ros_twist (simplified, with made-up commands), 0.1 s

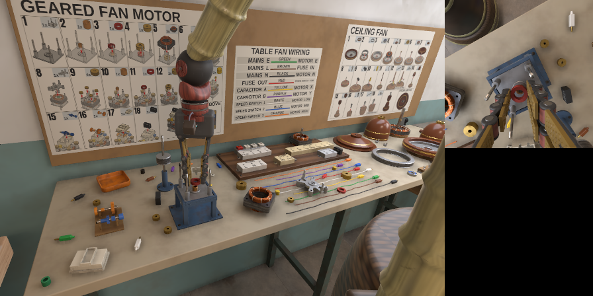R 393 432 122, 0 0 -100, 0 100 0, 26. Camera -174 368 459, 91 -1 -41, 1 -100 4

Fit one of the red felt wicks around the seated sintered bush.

twist: {linear: {x: 0.001, y: 0.007, z: -0.001}, angular: {x: 0.00, y: 0.00, z: 0.00}}
gripper: {position: 0.015}
